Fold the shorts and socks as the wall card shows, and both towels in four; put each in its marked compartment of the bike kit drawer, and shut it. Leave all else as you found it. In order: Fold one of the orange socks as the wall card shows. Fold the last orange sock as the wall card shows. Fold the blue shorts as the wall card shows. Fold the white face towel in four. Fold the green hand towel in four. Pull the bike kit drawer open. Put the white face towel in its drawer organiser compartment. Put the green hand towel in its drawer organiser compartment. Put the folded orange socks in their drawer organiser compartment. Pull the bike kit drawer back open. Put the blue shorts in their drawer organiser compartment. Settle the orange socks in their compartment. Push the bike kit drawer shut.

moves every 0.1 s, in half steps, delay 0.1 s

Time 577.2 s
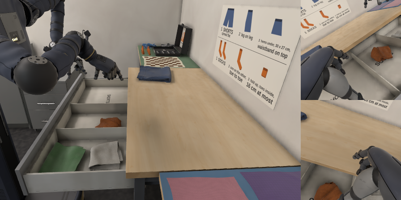C526 R458578465500593537600501499072t515488623i515606624m506543574r490540566l479539560e435541367 L397599529527591468408534519072t515512623i515394624m506456574r490460566l479461560e358497591

hold
hold
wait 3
L500500498
L503500497498500500500
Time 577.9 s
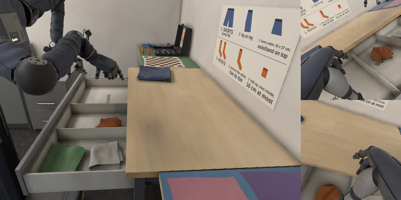C526 R459577465501593538600500497072t515488623i515606624m506543574r490540566l479539560e435542367 L397599529527591468408534519072t515512623i515394624m506456574r490460566l479461560e358497591

L505498495496502501500e489502502
L508496491493502503500e483500503
L508496490489502504500e479506502
L511496486487502503500e475510503
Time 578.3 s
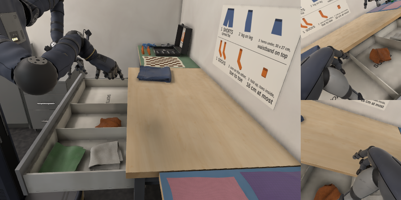C526 R459577465501593538600500497072t515488623i515606624m506543574r490540566l479539560e435542367 L399598527526590464408534518072t515512623i515394624m506456574r490460566l479461560e356497591

L514496484487502503500e475514503
L516496483487504505500e475516503
L519496479486504507500e472518504
L521496478486504507500e472524504
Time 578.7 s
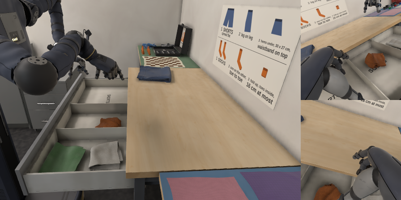C526 R459577465501593538600500497072t515488623i515606624m506543574r490540566l479539560e435542367 L402597523522586454407532517072t515512623i515394624m506456574r490460566l479461560e351500592

L521494476484506509500e471528504
L525494477486508509500e475532503
R500500500 L529496478488506510500e481536504
L531494478489506512500e487540501
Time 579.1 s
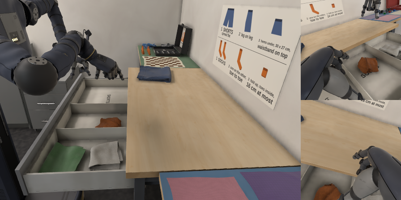C526 R459577465501593538600500497072t515488623i515606624m506543574r490540566l479539560e435542367 L407596518513582444406528518072t515512623i515394624m506456574r490460566l479461560e345506593

L534494476493506513500e491544502
L537494479495506513500
L541492482497506514500
L542492484501504513500
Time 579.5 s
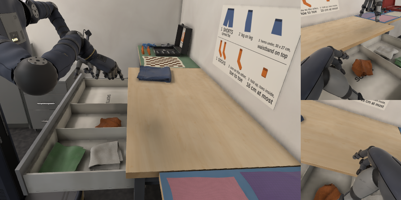C526 R459577465501593538600500497072t515488623i515606624m506543574r490540566l479539560e435542367 L414595513503580440404519521072t515512623i515394624m506456574r490460566l479461560e343516593

L546488487503502513500e520538500
L549486492508498512500e529532498
L554482495510496510500e536532495
L554482497510496508500e537524498
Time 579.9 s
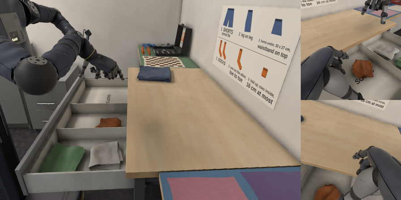C526 R459577465501593538600500497072t515488623i515606624m506543574r490540566l479539560e435542367 L424592510494582443403509522072t515512623i515394624m506456574r490460566l479461560e348524593

L553480501513494507500e540520496
L554474503513490507500e542512497
L550472505513490505500e542508495
L548472504514490503500e542504495
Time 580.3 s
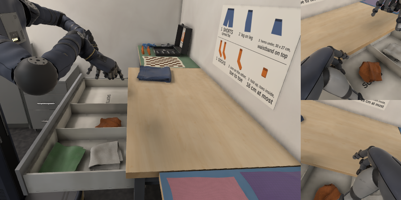C526 R459577465501593538600500497072t515488623i515606624m506543574r490540566l479539560e435542367 L436588511492586450401501517072t515512623i515394624m506456574r490460566l479461560e356529592

L546472506514488501500e538504496
L541472507513488499500e534500495
L535472507511488498500e528498496
L529474506508490500500e526496495
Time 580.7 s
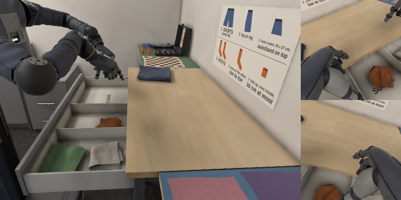C526 R459577465501593538600500497072t515488623i515606624m506543574r490540566l479539560e435542367 L445582512496591458400499509072t515512623i515394624m506456574r490460566l479461560e365529591

L523480505506492499500e521494496
L518484504504494499500
L512488502504496499500
L506494501
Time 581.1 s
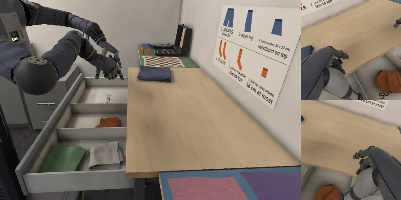C526 R459577465501593538600500497072t515488623i515606624m506543574r490540566l479539560e435542367 L450578513498592462400499503072t515512623i515394624m506456574r490460566l479461560e369528590

hold
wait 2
B500500502
L500500500500498500500 B500500506
B500500513
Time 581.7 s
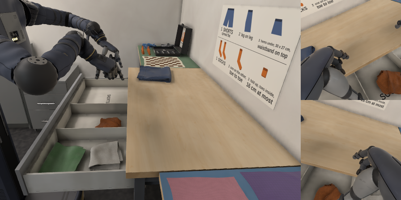C526 R459577465501593538600500497072t515488623i515606624m506543574r490540566l479539560e435542367 L451577514499593463400500502072t515512623i515394624m506456574r490460566l479461560e370528590

B500500520
B500500527
R500500502 L498500501 B500500534
R499500502 B500500541
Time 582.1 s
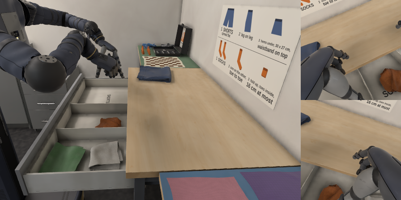C526 R458577472499593538600500502072t515488623i515606624m506543574r490540566l479539560e440542372 L447578520501593463400500496072t515512623i515394624m506456574r490460566l479461560e362529591

B500500547
L499500502 B500500552
B500500557
B500500562
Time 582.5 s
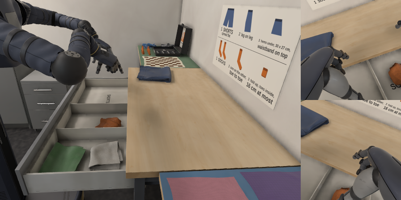C526 R454577488494593537599500516072t515488623i515606624m506543574r490540566l479539560e450542387 L437578534506593463402500482072t515512623i515394624m506456574r490460566l479461560e342528593

R499500502 B500500567
L497498501 B500500571
B500500575
B500500578
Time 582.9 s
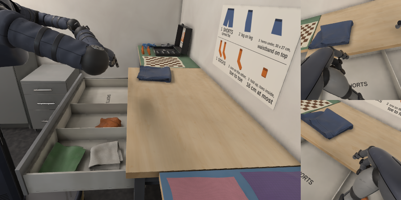C526 R445578511486593535593500536072t515488623i515606624m506543574r490540566l479539560e461542411 L418578552514593465407500463072t515512623i515394624m506456574r490460566l479461560e314528591

B500500580
R499498499 L500500500 B500500582
B500500583
B500500584
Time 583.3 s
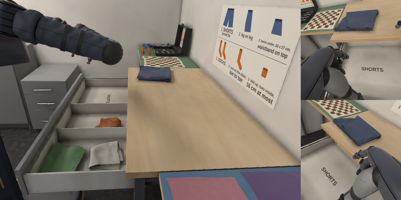C526 R428577535478593531582500557072t515488623i515606624m506543574r490540566l479539560e467542441 L392577568522593470419500442072t515512623i515394624m506456574r490460566l479461560e281528581

B500500584
B500500583
B500500582
B500500580
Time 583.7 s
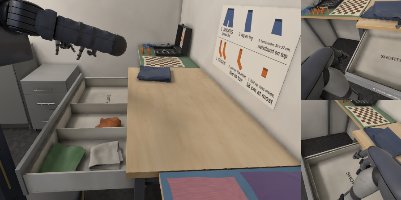C526 R404577554471593524565500576072t515488623i515606624m506543574r490540566l479539560e466542474 L361578578529593476436500423072t515512623i515394624m506456574r490460566l479461560e251528562

B500500578
B500500575
B500500571
B500500567
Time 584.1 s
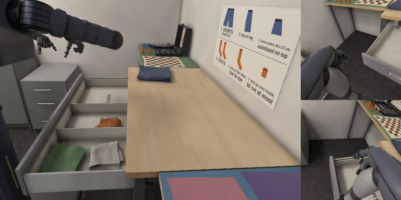C526 R378577567466593517545500589072t515488623i515606624m506543574r490540566l479539560e457542504 L331578579534593483456500410072t515512623i515394624m506456574r490460566l479461560e228528538

B500500563
B500500558
B500500552
R502500500 L502500500 B500500546
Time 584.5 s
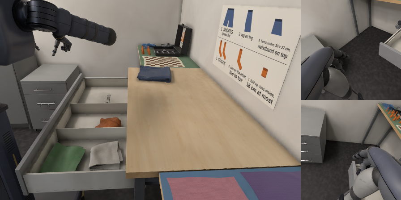C526 R355577572464593510527500596072t515488623i515606624m506543574r490540566l479539560e445542525 L306577575536593490475500403072t515512623i515394624m506456574r490460566l479461560e213528514

B500500539
B500500533
B500500527
L502500500 B500500520
